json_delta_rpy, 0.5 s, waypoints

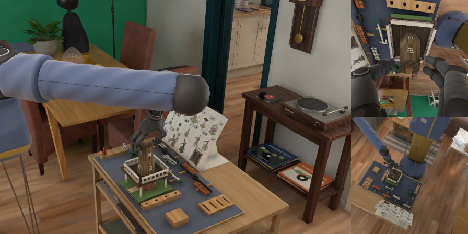R 648 -163 243, 1 33 -94, -100 3 0, 74, tips 0 -49 176, 15 47 178, -15 47 178. Base. Camera -174 -1420 1126, 55 71 -44, 80 -60 4

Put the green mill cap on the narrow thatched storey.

{"arm": {"position": {"x": -13.0, "y": 42.8, "z": 24.4}, "rotation": {"roll": -3.5, "pitch": -2.7, "yaw": 9.1}, "grip": 0.49, "thumb": {"thumb_x": 0.0, "thumb_y": -0.6, "thumb_z": 0.0}, "index": {"index_x": 0.0, "index_y": 0.3, "index_z": 0.0}, "middle": {"middle_x": 0.0, "middle_y": 0.4, "middle_z": 0.0}}, "base": {"forward": 0.1, "left": 0.1, "turn_left": 0.0}}
